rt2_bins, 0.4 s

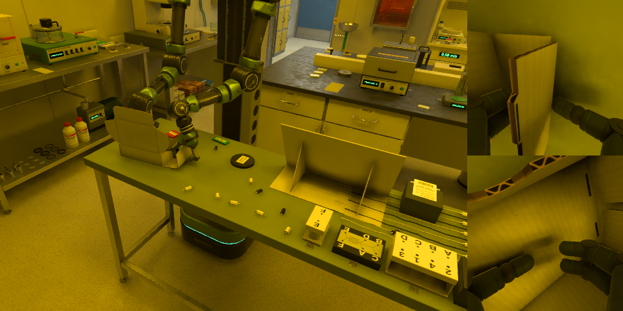R 508 -91 859, 10 42 -90, 19 88 43, 28, tips 0 -21 127, 12 24 130, -12 24 131. L 476 69 859, 9 -19 -98, -11 97 -20, 14, tips 0 16 129, 12 -15 130, -12 -15 130. Base. Camera 1392 811 1608, -75 -41 -52, -50 87 4

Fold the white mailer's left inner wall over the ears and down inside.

0 128 128 128 128 128 128 171 128 124 130 128 128 128 128 128 128 128 128 128 130 129 128 161 128 142 130 128 115 129 128 115 130 128 128 128
